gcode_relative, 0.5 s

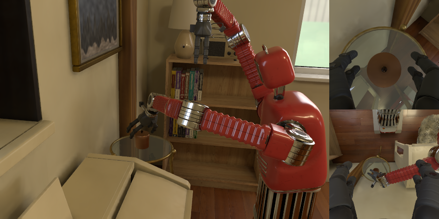R 417 -70 1224, 0 0 -100, 0 100 0, 126, tips 18 -74 147, 18 74 147, -18 74 147, -18 -74 147. L 693 -174 823, 40 -41 -82, -71 -70 0, 109, tips 19 63 146, 18 -63 147, -18 -63 147, -18 63 147. Camera 400 1224 1432, 12 -94 -33, -99 -14 3

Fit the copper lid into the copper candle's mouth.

T2 G91 G1 X-17.5 Y18.1 Z35.1 A0.0 B0.0 C0.0 S109.6
